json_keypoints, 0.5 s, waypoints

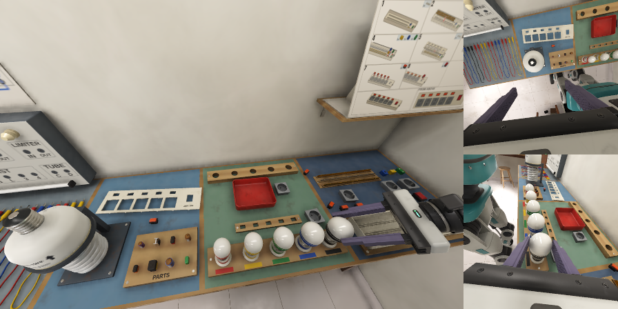R 302 -327 107, 18 78 -59, 98 -22 1, 59. L 268 350 449, 0 0 -100, 0 -100 0, 128. Base. Head -6 43. Camera 153 -8 550, 73 -7 -68, -10 -99 0
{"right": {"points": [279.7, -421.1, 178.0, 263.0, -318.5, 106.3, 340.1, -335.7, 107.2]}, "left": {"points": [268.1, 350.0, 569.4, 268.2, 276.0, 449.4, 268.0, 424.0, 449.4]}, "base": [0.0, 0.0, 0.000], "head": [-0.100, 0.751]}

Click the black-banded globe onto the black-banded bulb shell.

{"right": {"points": [279.5, -421.2, 178.9, 256.8, -317.1, 107.7, 344.6, -336.8, 107.8]}, "left": {"points": [267.5, 350.4, 569.8, 267.6, 276.4, 449.8, 267.5, 424.4, 449.8]}, "base": [-0.1, 0.0, 0.000]}
